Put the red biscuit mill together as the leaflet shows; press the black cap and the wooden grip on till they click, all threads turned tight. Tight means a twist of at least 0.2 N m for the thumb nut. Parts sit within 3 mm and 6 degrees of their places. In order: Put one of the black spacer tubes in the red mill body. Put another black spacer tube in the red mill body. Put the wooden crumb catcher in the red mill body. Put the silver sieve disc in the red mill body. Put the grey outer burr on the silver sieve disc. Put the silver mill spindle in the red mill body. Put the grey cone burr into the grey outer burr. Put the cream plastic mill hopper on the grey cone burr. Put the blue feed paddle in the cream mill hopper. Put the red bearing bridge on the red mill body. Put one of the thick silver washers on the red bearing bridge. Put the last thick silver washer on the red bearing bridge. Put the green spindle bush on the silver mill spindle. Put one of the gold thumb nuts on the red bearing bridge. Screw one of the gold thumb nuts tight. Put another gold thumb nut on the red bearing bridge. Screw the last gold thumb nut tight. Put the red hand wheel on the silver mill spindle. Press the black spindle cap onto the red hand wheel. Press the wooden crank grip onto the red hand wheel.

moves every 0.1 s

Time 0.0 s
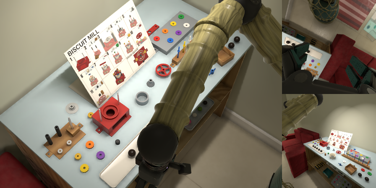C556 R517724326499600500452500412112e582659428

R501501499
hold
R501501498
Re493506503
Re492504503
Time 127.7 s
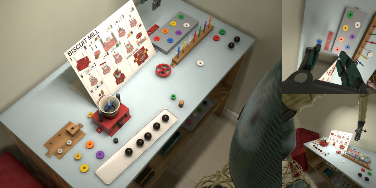C556 R518769558500600499578499437058e582626497

R497545501501499500500
R501543498
R502545500501500501500
R502547500
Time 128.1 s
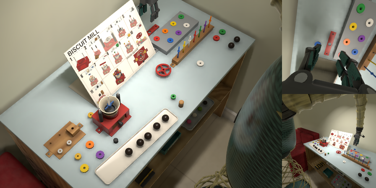C556 R517788559501600500578499438058e577640502

R502543499
R502537497
R500526497
R498513496
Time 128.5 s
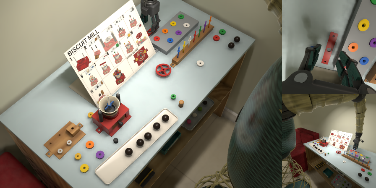C556 R519804559500600500578499437058e574652504

hold
hold
hold
hold
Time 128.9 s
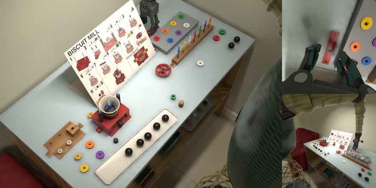C556 R517804559500600500578500437058e573652504

hold
hold
hold
hold
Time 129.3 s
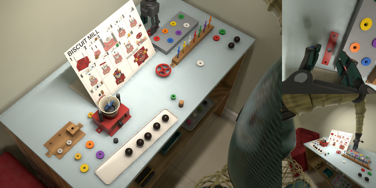C556 R518804559500600500578500437058e573652504

hold
hold
hold
hold
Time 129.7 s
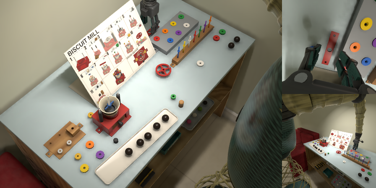C556 R518804559500600500578500437058e573652504

R498500497
R497500497
hold
hold
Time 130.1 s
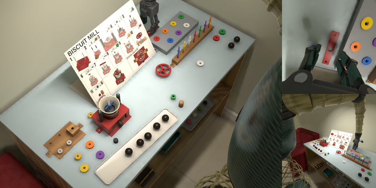C556 R517804559500600500578500437058e573652504

hold
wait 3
R501510500500500500485
R503520501500501500478
R504525501
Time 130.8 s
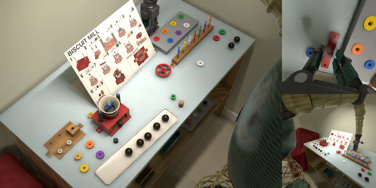C556 R518808559500600500578500437035e573656505

R502522500
R500513499
hold
R499500497
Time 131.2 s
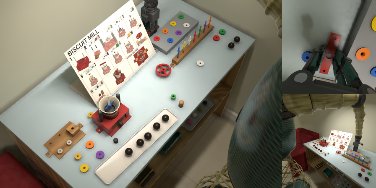C556 R519814560500600500577500437036e572661505

hold
R499500498500500500464
hold
hold
